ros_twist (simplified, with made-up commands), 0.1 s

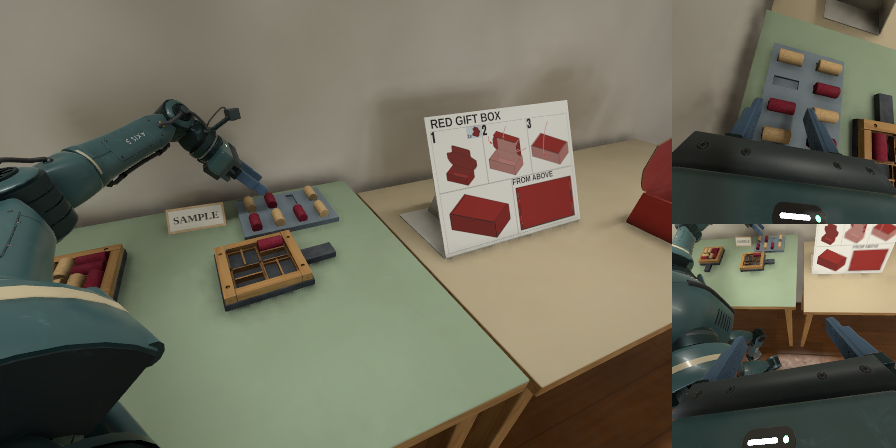R 249 -283 1215, 35 70 -62, 92 -37 10, 110. L 540 567 920, 55 -37 -74, -55 -83 1, 58. Base. Head 34 34. Camera 102 50 1248, 68 47 -56, 57 -82 0

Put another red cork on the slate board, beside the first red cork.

right_twist: {linear: {x: 0.000, y: 0.000, z: 0.000}, angular: {x: 0.00, y: 0.00, z: 0.00}}
right_gripper: {position: 0.110}
left_twist: {linear: {x: 0.058, y: -0.032, z: -0.085}, angular: {x: 0.05, y: -0.08, z: -0.08}}
left_gripper: {position: 0.058}
cmd_vel: {linear: {x: 0.000, y: 0.000}, angular: {z: 0.00}}
head: {pan: 0.00, tilt: 0.00}
